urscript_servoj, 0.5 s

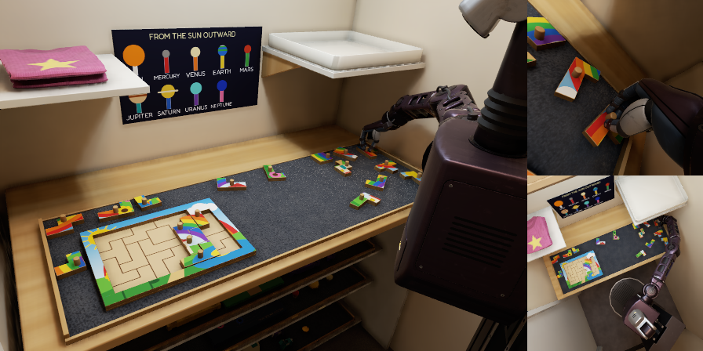R joints 83 89 -122 39 154 -38 -52, 307 -719 32, 1 0 -100, 91 -41 0, 6, tips 13 31 104, 20 50 105, 5 49 104, -8 34 52, -18 33 47. Torso joints 629. Base. Camera 132 523 572, 36 -79 -49, -89 -45 7
servoj([1.4562, 1.5527, -2.1379, 0.6844, 2.6830, -0.6626, -0.9143])
rq_move(235)
set_thumb([0.013, 0.031, 0.104])
set_index([0.020, 0.050, 0.105])
set_middle([0.005, 0.049, 0.104])
set_ring([-0.008, 0.034, 0.052])
set_little([-0.018, 0.033, 0.047])
set_torso([0.629])
set_base([0.000, 0.000, 0.0000])

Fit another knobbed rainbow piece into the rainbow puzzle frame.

servoj([1.5690, 1.6510, -1.9569, 0.8269, 2.2290, -0.7236, -0.6459])
rq_move(246)
set_thumb([0.013, 0.033, 0.104])
set_index([0.020, 0.049, 0.105])
set_ring([-0.008, 0.035, 0.052])
set_little([-0.018, 0.034, 0.047])
set_base([0.000, 0.000, -0.0002])
